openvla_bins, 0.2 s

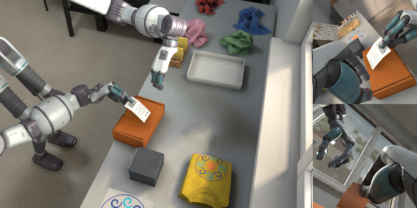R -119 -11 1275, 87 48 -5, 25 -55 -80, 0, tips 21 51 153, 25 66 155, 9 55 79. L 15 -99 1294, 0 66 75, 33 -71 62, 20, tips 21 -38 153, 30 -78 155, 6 -78 154. Base. Camera 1830, 0 -66 -75

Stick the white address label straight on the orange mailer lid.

128 128 128 128 128 128 0 128 128 128 128 128 128 128 128 128 128 128 129 128 128 128 42 128 128 128 128 128 128 128 128 128 128 128 128
